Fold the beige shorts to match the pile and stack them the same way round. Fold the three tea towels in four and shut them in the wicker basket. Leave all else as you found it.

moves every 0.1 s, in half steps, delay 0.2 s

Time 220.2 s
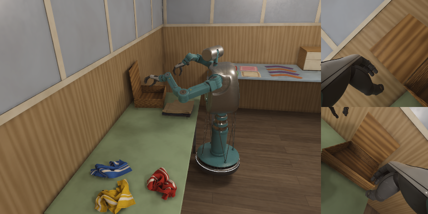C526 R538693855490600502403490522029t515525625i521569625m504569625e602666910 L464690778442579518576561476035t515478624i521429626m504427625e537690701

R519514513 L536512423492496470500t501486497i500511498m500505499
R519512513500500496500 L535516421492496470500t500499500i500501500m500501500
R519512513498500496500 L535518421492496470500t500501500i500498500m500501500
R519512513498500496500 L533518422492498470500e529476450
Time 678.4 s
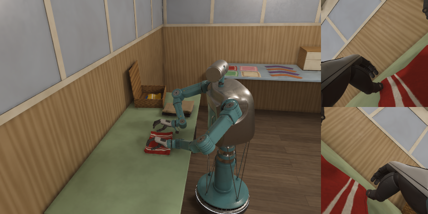C526 R479748670426566511434425510026t515526624i521567625m504568625e529699726 L469748608427567513566574488027t515474625i521433625m504433625e554702542

Re541558525
Re543558521
Re545556516
Re547556511
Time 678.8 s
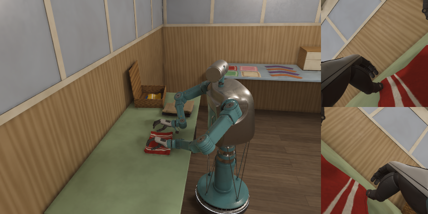C526 R479748670426567511434426510026t515526624i521567625m504568625e536710731 L469748608427567513566574488027t515474625i521433625m504433625e554702542

Re549554505
Re554554501
R500498500500498500500t500496500i500504500m500503500e550548498 L500498500500498500500t500502500i500497500m500497500
R496488502500494496500t500490500i500510500m500509500e528522507 L500488500500496496500t500508500i500491500m500492500
